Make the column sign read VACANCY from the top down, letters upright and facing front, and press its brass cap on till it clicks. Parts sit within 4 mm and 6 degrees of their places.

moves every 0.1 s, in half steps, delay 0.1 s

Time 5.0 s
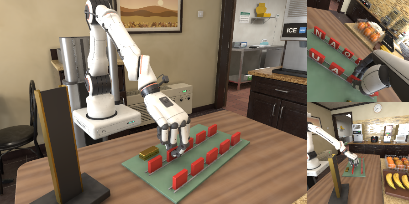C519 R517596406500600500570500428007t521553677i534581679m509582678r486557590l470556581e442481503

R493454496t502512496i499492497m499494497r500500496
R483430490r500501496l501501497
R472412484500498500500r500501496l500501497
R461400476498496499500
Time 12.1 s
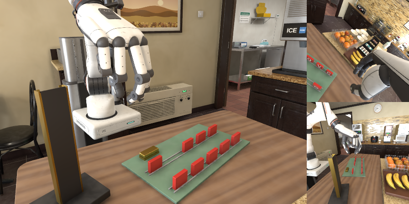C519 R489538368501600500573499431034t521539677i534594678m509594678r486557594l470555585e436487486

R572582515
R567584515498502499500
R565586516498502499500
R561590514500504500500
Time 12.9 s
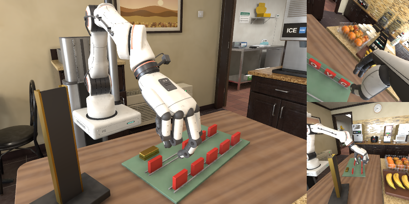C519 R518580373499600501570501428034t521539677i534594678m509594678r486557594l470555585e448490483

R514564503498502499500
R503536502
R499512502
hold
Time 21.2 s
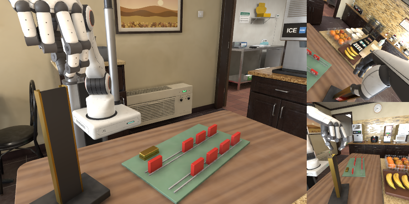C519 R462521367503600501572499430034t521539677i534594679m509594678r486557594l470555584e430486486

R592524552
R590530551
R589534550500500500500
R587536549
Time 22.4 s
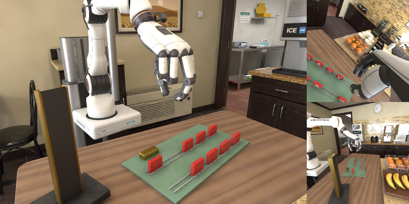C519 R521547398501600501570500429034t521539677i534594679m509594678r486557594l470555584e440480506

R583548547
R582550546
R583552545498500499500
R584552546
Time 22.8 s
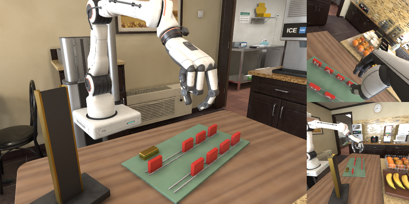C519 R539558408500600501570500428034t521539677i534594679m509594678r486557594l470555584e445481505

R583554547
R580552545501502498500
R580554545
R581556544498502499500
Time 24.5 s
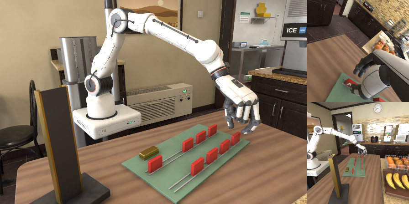C519 R580589430500600501568501427034t521539677i534594679m509594678r486557594l470555584e469491500

hold
R496496500
hold
R497498501
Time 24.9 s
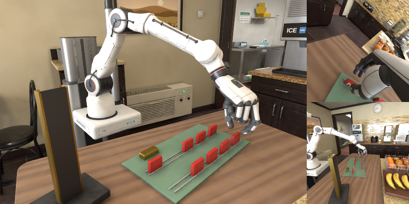C519 R579588430500600501568500427034t521539677i534594679m509594678r486557594l470555584e468491500

R496506502
R494516503499500502500t500503499i500496499m500499500
R492520502t500506499i500493499m500495500
R496520500t500505500
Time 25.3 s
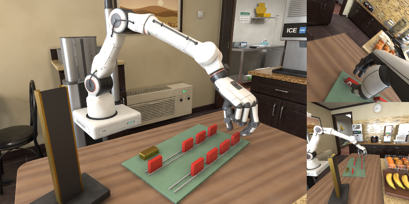C519 R579592430499600500568501427028t522541676i534590678m509592678r486557594l470555584e469491500

R497518501i500496500m500495500
R497518501t500503500i500496500m500495500
R497512501t500504500i500496500m500495500
Rt500505500i500496500m500495500
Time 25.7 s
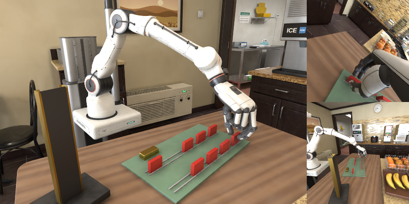C519 R579596430499600500568501427017t522546677i534584678m509585678r486557594l470555584e470492500

Rt500504500i500496500m500495500
R497498501t500504500i500496500m500495500
Rt499504500i500495500m500495500
Rt500501500i499500500m500499500
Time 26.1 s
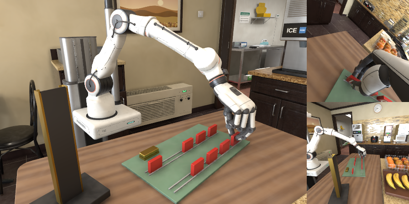C519 R579596430499600500568501427009t522549677i534580678m509580678r486557594l470555584e470492500

R496498500t500506498i499498499m500498499r500501498l500500499
R494484499t501511496i499497498m500496497r500500496l501500496
R490462497t501513496i499494498m500495497r500500496l501501496
R475438488t501511496r500500496l501501496
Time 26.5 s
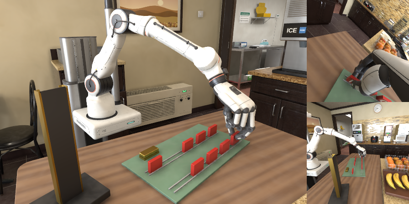C519 R578592430499600500568501427008t522551676i533580678m509580678r486557590l470556581e468491500

R454428476t501511497i499493498m499494498r500500496l501501496
R436424466500498500500r500500496
R427424463500496500500i499494498r499501496l500501497
R421426460500496500500r499501496l500501497
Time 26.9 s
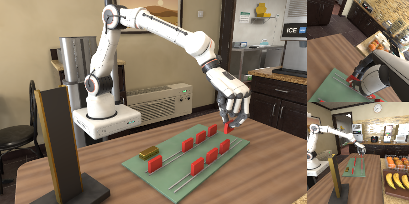C519 R566577423500600500569500428008t522551676i534579678m508580678r486557585l470557577e458486503

R420430459
R420434459500498500500r500501497l500501497
R420434459500498500500
R418434458500498500500r500502498l500501498
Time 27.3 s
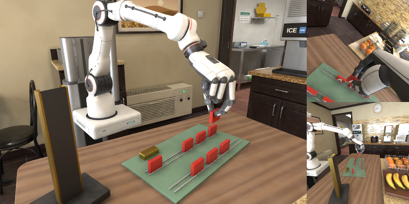C519 R549562414501600499571499429007t522551676i534580678m508580678r486558581l469559573e448482505

R415434456500496500500
R415438456
R417440455499498502500r499502499
R417442455499498502500
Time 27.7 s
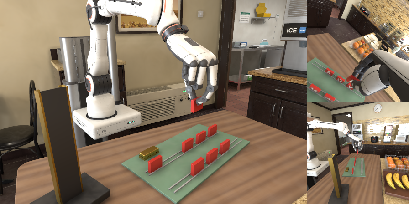C519 R532549405501600499572498431007t522551676i534580678m508580678r486560580l469559572e441480507

R415442456
R415444456502498501500
R413444455500496500500
R411446454
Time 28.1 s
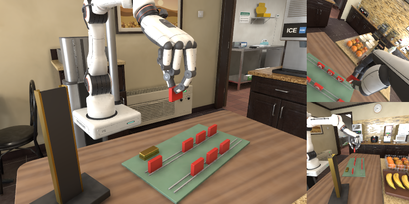C519 R513537395502600499574498433007t522551676i534580678m508580678r485561580l469559572e437480506

R411448454499498502500
R413450455501498503500
R411452454501498503500
R409454453500498500500
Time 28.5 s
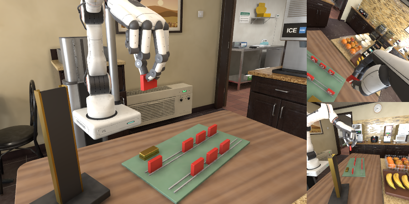C519 R494526385502600498575498434007t522551676i534580678m508580678r485561580l469559572e435481501

R409456453500498500500
R408458452499498502500
R410462451499498502500
R406468451500498500500
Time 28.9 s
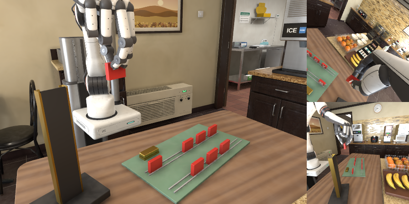C519 R475517374502600498576497435007t522551676i534580678m508580678r485561580l469559572e432484491

R404476450502496501500
R406488451
R414502453
R428514464500500500500
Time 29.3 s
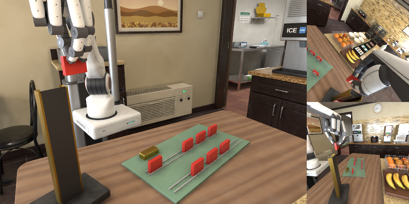C519 R455514363502600498578497437007t522551676i534580678m508580678r485561580l469559572e427492476

R451524477
R476518489
R492506498
hold
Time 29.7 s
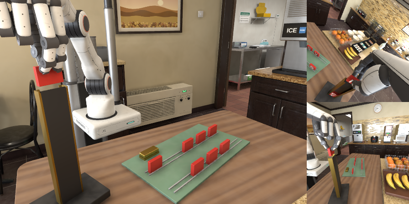C519 R448518359503600498578497437007t522551676i534580678m508580678r485561580l469559572e424494473

hold
hold
hold
R502498504
R503498506
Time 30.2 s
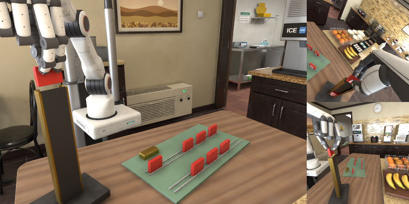C519 R448518359502600498578497437007t522551676i534580678m508580678r485561580l469559572e424494473

R503498506
hold
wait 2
R499498502
R497502501502500501500
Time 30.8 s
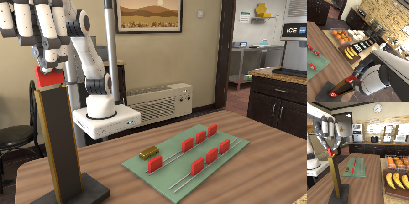C519 R449518360502600498578497437007t522551676i534580678m508580678r485561580l469559572e425494473

R498508499
R498510499
R499510502
R498508503
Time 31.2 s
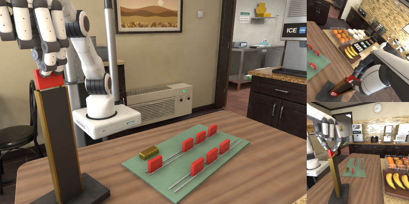C519 R448520359502600499578498437007t522551676i534580678m508580678r485561580l469559572e424494473

R501508503
R501508503
R501510503
R498508503
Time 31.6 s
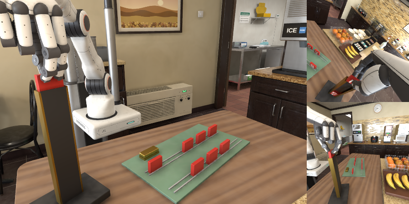C519 R448522359502600499578498437007t522551676i534580678m508580678r485561580l469559572e425493474

R499508502t500507498i499496499m500496498
R501506503t500501500i500499500m500499500
Rt500499500i500501500m500501500
Rt500499500i500502500m500502500
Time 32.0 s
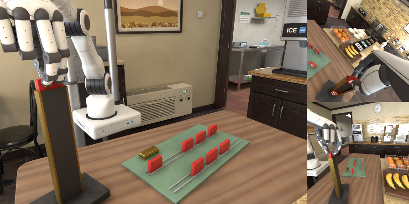C519 R448524359502600499578498437009t522550677i534580678m508580678r485561580l469559572e425493475

Rt500498500i500502500m500502500
Rt500498500i500503500m500503500
Rt500493500i500508500m500508500r500499502l501498503
Rt500491500i500511500m500511500r501495505l500498505
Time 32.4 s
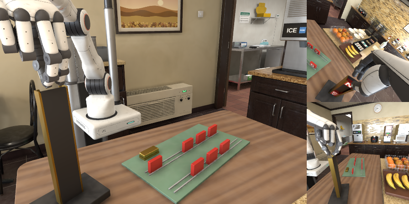C519 R448524359502600499578498437015t521547677i534583678m508583678r485561580l469559572e425493475

Rt500493500r501497508l501496506
Rr501499505l500498507
Rr500500503l501500505
R505494507r500499504l501501504
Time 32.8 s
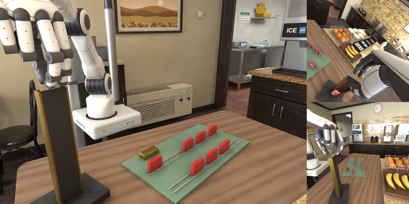C519 R448524359502600499578498437033t521540677i534593678m509593678r487557587l469555579e425493475

R520480518
R541472533r499500503l500500502
R565480548500502500500r499500502
R583500561r500501502
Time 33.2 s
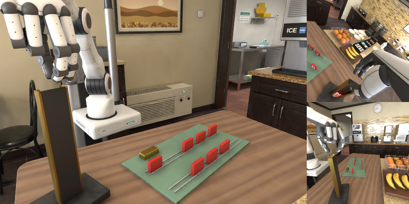C519 R454521363502600499577498437033t521539677i534593678m509593678r486556592l470556584e428489481

R584520564500504500500r500501502
R580534562
R577544560500504500500
R576548557
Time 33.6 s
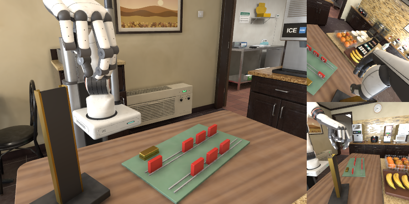C519 R472526376502600499576498435033t521539677i534593678m509593678r486557594l469556584e432482497

R576554557500502500500
R571556554500504500500
R571560554
R570558551500502500500
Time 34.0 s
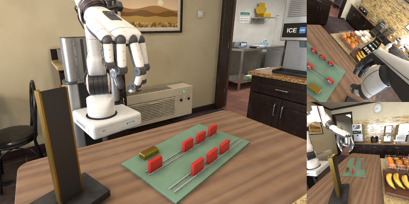C519 R489539388501600500574499432033t521539677i534593678m509593678r486557594l469556584e433479508

R570562551501502498500
R566564549501504498500
R565566551500504500500
R566566549500504500500
